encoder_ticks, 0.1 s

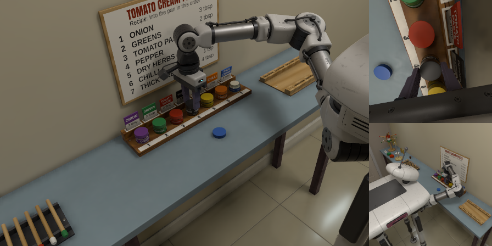R joints 39 110 -82 103 111 -93 156, 698 129 780, 0 0 -100, 100 1 0, 41. Torso joints 364. Base. Camera 16 618 1379, 65 -43 -63, -61 -79 -8
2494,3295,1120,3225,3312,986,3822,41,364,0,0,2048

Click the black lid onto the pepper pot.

2494,3293,1118,3226,3310,988,3823,32,365,0,0,2048
